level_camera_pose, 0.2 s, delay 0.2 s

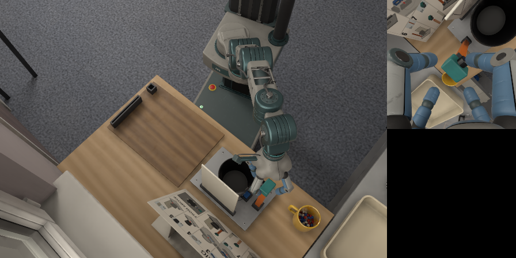R 171 1062 296, 1 97 -23, 69 16 71, 67, tips 0 -43 158, 43 0 158, 0 43 157, -43 0 157. Base. Camera 1405, -5 91 41, 100 5 0
R543766324501597477569516571067t500500500i500500500m500500500r500500500 B500500500

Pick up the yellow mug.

R545763325502597475570516569082t500488500i512500500m500511500r489500500
